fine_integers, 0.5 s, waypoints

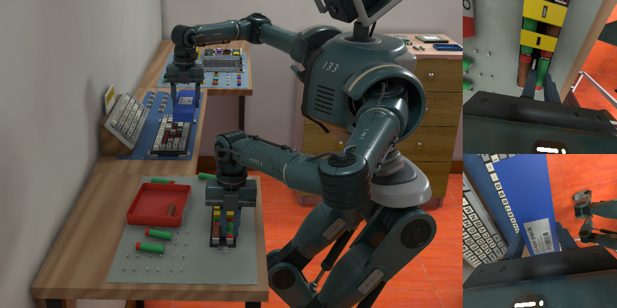R 426 -353 132, 0 0 -100, -98 18 0, 58. L 386 223 23, 1 1 -100, -98 19 -1, 16. Base. Camera 581 1320 711, -16 -90 -41, -99 17 1
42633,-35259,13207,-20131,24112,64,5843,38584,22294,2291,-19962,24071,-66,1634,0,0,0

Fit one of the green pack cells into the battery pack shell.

42758,-35187,13151,-20178,24177,67,4875,38511,22345,1991,-19998,24085,61,33,-11,-9,-2
